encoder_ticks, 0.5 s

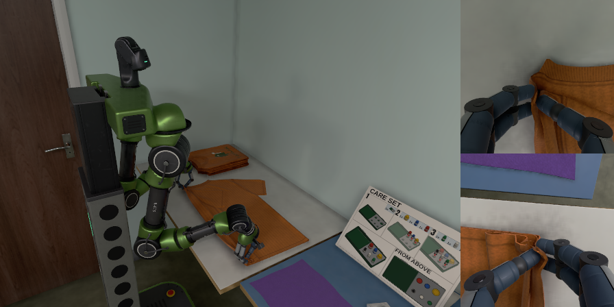R joints 32 -21 137 24 -88 144, 328 -327 34, -6 0 -100, -98 -17 6, 0, tips 0 -5 141, 12 7 144, -12 9 144. L joints 27 -22 138 24 -87 144, 330 302 34, -6 0 -100, 97 -25 -6, 1, tips 0 8 142, 12 -10 145, -12 -9 145. Torso joints 564. Base. Camera -210 -1059 919, 48 77 -42, 86 -52 3
2408,1812,3611,2317,1045,3684,0,0,-5,141,12,7,144,-12,9,144,2353,1796,3621,2317,1055,3689,1,0,8,142,12,-10,145,-12,-9,145,564,0,0,2048

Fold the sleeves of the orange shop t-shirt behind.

2411,1804,3600,2316,1056,3675,0,0,14,130,12,-8,137,-12,-8,136,2353,1789,3612,2314,1064,3683,0,0,-13,130,12,7,136,-12,8,136,564,0,0,2048
